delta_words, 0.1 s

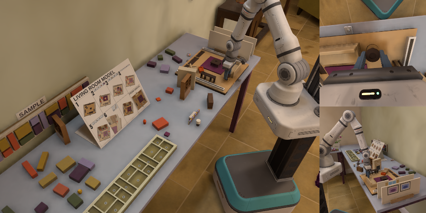R 449 1069 1457, 0 100 0, -57 0 -82, 39. Base. Camera 1102, 1 68 73, 100 -1 0

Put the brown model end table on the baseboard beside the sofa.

R down 1 open 13 B500500500
